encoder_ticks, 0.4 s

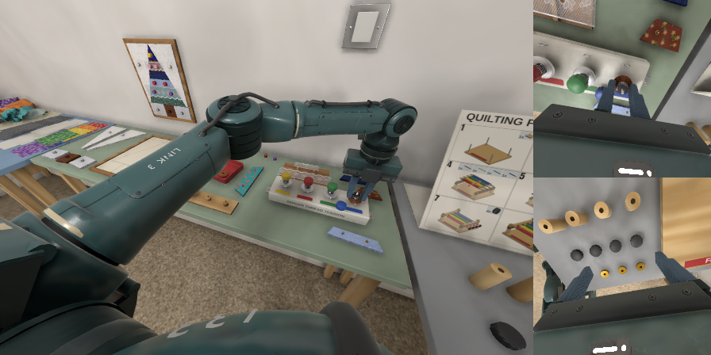R joints 25 114 -22 112 112 -86 11, 314 -475 141, 0 0 -100, 0 -100 0, 110. L joints 98 -6 -97 56 101 -88 62, 514 -78 67, 0 0 -100, 1 -100 0, 25. Torso joints 248. Base. Head 21 40. Camera 109 30 407, 72 27 -64, 35 -94 0
2329,3350,1799,3318,3326,1067,2175,110,3159,1977,947,2682,3194,1046,2754,25,248,0,0,2048,2282,2498

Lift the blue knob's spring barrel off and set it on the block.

2329,3350,1799,3318,3326,1067,2175,110,3161,1977,948,2681,3195,1043,2753,8,248,0,0,2048,2282,2497
